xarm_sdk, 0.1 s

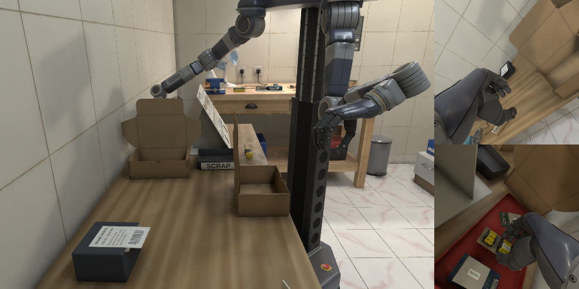R 387 -466 839, 1 2 -100, 42 91 2, 29, tips 16 22 124, 21 67 126, 4 66 126, -12 64 121, -28 62 109. L 413 418 1035, 34 -8 -94, -71 64 -31, 31, tips 15 -24 124, 21 -70 125, 4 -70 125, -13 -70 122, -28 -73 109. Base. Camera 1067 809 1289, -58 -75 -32, -79 62 -1
right.set_servo_cartesian([387.2, -465.6, 839.1, 178.8, -0.1, 154.9])
right.set_gripper_position(256)
right.move_thumb(15.9, 22.3, 124.5)
right.move_index(20.8, 66.5, 125.5)
right.move_middle(3.7, 65.8, 125.8)
right.move_ring(-12.4, 64.0, 121.4)
right.move_little(-27.8, 61.8, 109.1)
left.set_servo_cartesian([413.3, 417.9, 1035.4, -161.6, 9.5, -128.9])
left.set_gripper_position(273)
left.move_thumb(15.0, -23.8, 124.3)
left.move_index(21.3, -69.8, 125.2)
left.move_middle(3.9, -69.6, 125.0)
left.move_ring(-12.9, -70.1, 121.7)
left.move_little(-27.8, -72.7, 109.2)
base.move(0.0, 0.0, 0.0)

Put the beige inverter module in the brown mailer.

right.set_servo_cartesian([388.0, -464.0, 889.2, 178.7, -0.1, 154.9])
right.set_gripper_position(124)
right.move_thumb(16.4, 40.5, 120.4)
right.move_index(20.7, 57.3, 123.1)
right.move_middle(3.9, 60.0, 124.0)
right.move_ring(-12.3, 61.9, 120.7)
right.move_little(-27.7, 61.7, 109.1)
left.set_servo_cartesian([412.9, 418.0, 1035.6, -161.6, 9.5, -128.9])
left.set_gripper_position(274)
left.move_thumb(15.1, -23.3, 124.3)
left.move_index(21.3, -69.9, 125.2)
left.move_middle(4.0, -69.7, 125.0)
left.move_ring(-12.9, -70.2, 121.7)
left.move_little(-27.9, -72.9, 109.2)
base.move(0.0, -0.1, 0.0)
